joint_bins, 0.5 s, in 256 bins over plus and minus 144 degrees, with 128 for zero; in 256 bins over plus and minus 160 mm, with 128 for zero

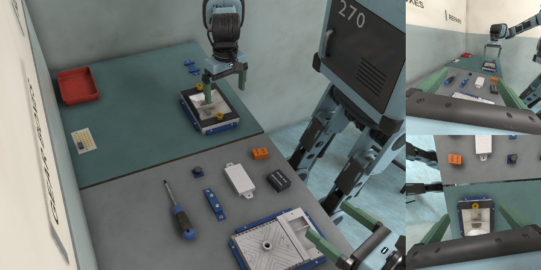R joints 61 43 -70 115 67 -90 149, 365 -168 158, -2 9 -100, 99 13 0, 110. L joints 8 50 -4 85 -43 76 -103, 395 334 225, 27 -96 -7, -95 -25 -16, 110. Torso joints 519. Base. Camera 801 574 873, -31 -62 -72, -91 42 2

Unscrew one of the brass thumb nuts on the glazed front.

130 129 126 129 126 126 130 255 128 128 128 128 128 128 128 255 128 128 128 128
